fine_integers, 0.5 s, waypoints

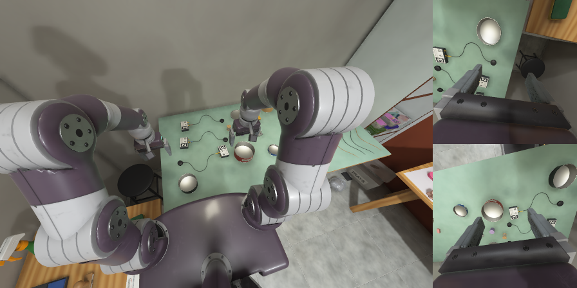R 344 -222 319, 0 -1 -100, 0 100 -1, 94. L 386 157 287, 0 -1 -100, 0 100 -1, 94. Base. Camera 10 -8 844, 54 -15 -83, -26 -97 1
34376,-22196,31875,11,-31396,94,9400,38603,15679,28657,-8,-31410,114,9400,0,0,0

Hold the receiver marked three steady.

34488,-23463,31607,11,-31396,94,9400,38694,14440,28778,-8,-31410,114,9400,729,-9912,1
